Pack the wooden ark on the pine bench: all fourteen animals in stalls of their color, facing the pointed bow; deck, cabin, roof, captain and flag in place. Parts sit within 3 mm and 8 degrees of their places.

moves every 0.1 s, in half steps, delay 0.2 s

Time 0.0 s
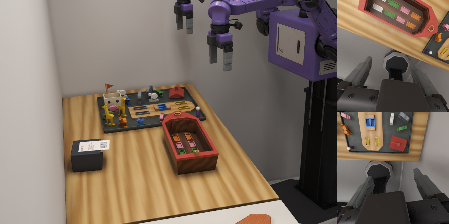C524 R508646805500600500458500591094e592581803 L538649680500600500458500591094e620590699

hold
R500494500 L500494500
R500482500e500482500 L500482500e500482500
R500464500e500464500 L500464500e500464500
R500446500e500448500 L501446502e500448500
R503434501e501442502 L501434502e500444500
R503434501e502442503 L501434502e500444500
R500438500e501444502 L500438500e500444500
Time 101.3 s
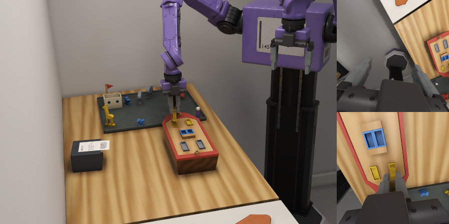C524 R493695685500600500402500482015e500583745 L585627601500600500413500549094e639569664

R500526500e491516494
R500530500
R500524500498498501500
R500518500
R500514500
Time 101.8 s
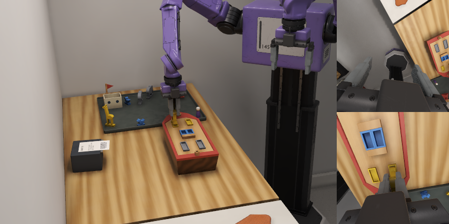C524 R493700685500600500402500482015e499585744 L585627601500600500413500549094e639569664

R500512500
hold
hold
hold
hold
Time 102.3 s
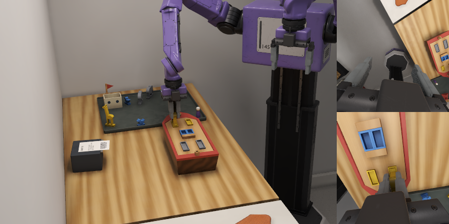C524 R493701685500600500402500481015e499586743 L585627601500600500413500549094e639569664

hold
R500500500500500500512
hold
hold
hold
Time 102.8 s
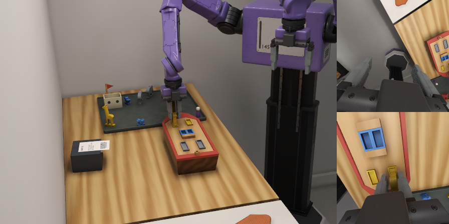C524 R493701685500600499402500481027e499586743 L585627601500600500413500549094e639569664

R501482502
R501452502
R497410502
R488374507500496500500
R460374527502484499500e503468590
R418404554502464499500e481502607
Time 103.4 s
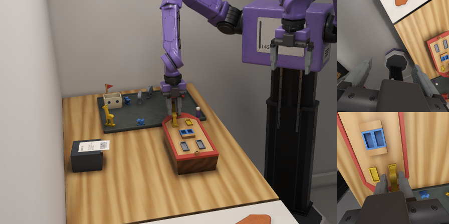C524 R493693685500600499402500481027e501581749 L585627600500600500413500549094e639569664

R381452577502450499503e462538610
R356500590502440499500e454566601
R349530594501438502500e454580586
R349546594501436502500e459588574
R352548595501438502500e465590561
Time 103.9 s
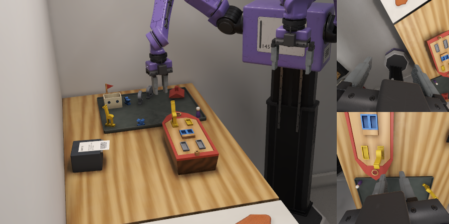C524 R474679697501600499411500455030e494587770 L585627601500600500413500549094e639569664

R353550597501438502500e471586548
R353552597501438502500e475584532
R351558598502438503500e478576514
R361564592502442503500e479568492
R380572580502450503500
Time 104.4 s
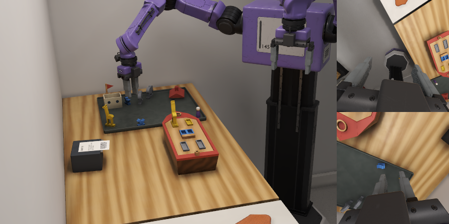C524 R443688715501600499439500421030e488604779 L585627601500600500413500549094e639569664

R413564558501464502500
R450542533
R478518514499490503500
hold
hold
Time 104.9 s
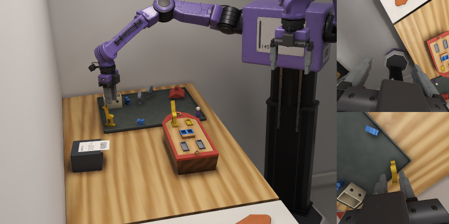C524 R424700727501600500463501407030e485612774 L585627601500600500413500549094e639569664

hold
R498530501
R498560501
R498584501
R500588500
